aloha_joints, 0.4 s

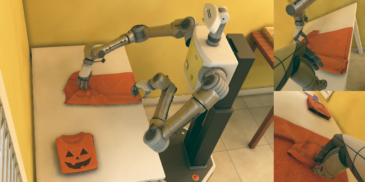R joints 39 42 -42 84 78 -55 -36, 687 -209 801, 3 6 -100, 43 90 7, 7, tips 16 38 134, 25 61 136, 6 62 136, -11 60 132. L joints 46 29 -86 141 11 -91 71, 367 -42 893, 0 0 -100, -76 65 0, 35, tips 14 -25 134, 25 -77 136, 7 -76 136, -12 -77 132. Torso joints 754. Base. Camera 754 1275 2365, -18 -66 -72, -98 14 12
[0.796, 0.508, -1.504, 2.458, 0.191, -1.594, 1.233, 0.34, 0.014, -0.025, 0.134, 0.025, -0.077, 0.136, 0.007, -0.076, 0.136, -0.012, -0.077, 0.132, 0.685, 0.732, -0.731, 1.470, 1.370, -0.964, -0.621, 0.07, 0.016, 0.038, 0.134, 0.025, 0.061, 0.136, 0.006, 0.062, 0.136, -0.011, 0.060, 0.132, 0.754, 0.000, 0.000, 0.000]

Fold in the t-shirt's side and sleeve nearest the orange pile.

[0.796, 0.508, -1.504, 2.458, 0.191, -1.594, 1.233, 0.34, 0.014, -0.025, 0.134, 0.025, -0.077, 0.136, 0.007, -0.076, 0.136, -0.012, -0.077, 0.132, 0.685, 0.732, -0.731, 1.470, 1.370, -0.964, -0.621, 0.00, 0.018, 0.044, 0.134, 0.025, 0.051, 0.135, 0.006, 0.053, 0.136, -0.011, 0.051, 0.132, 0.754, 0.000, 0.000, 0.000]
